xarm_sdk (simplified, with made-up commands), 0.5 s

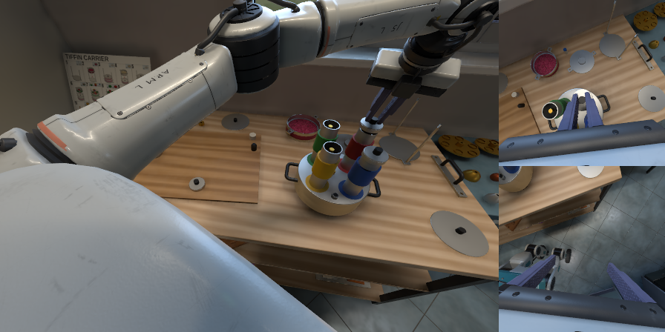R 269 -350 305, 0 0 -100, 0 -100 0, 128. L 665 26 275, 37 7 -93, 19 -98 0, 17. Base. Head 36 49. Camera 133 46 557, 53 39 -75, 59 -81 0
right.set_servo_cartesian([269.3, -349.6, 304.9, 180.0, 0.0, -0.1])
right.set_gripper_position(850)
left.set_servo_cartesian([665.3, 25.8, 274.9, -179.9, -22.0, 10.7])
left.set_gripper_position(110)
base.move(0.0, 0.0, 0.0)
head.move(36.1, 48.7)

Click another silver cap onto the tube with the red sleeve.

right.set_servo_cartesian([269.4, -349.2, 305.1, 180.0, 0.0, -0.1])
left.set_servo_cartesian([666.6, 24.5, 242.4, -180.1, -22.2, 10.7])
left.set_gripper_position(0)
